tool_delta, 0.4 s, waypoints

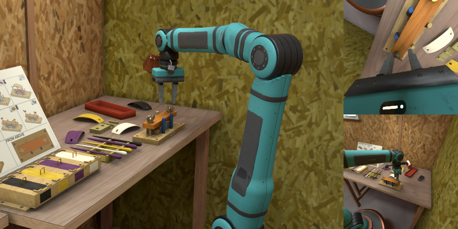R -2 475 1884, 0 100 0, -94 0 -35, 38. Camera 590, 1 27 96, 100 -3 0

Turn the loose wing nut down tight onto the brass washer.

R483483514500501468500
